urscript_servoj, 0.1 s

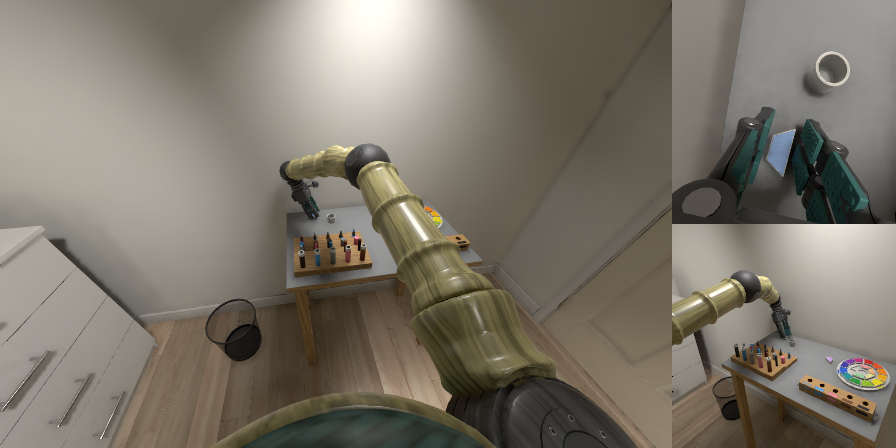R joints 102 15 37 47 -61 -81 -45, 974 -323 36, -16 -34 -93, -91 42 1, 32. Torso joints 606. Camera 129 -38 667, 71 -34 -62, -43 -90 0
servoj([1.7735, 0.2703, 0.6452, 0.8201, -1.0597, -1.4071, -0.7874])
rq_move(183)
set_torso([0.606])

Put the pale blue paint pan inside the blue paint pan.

servoj([1.7680, 0.2678, 0.6446, 0.8144, -1.0579, -1.4057, -0.7892])
rq_move(224)
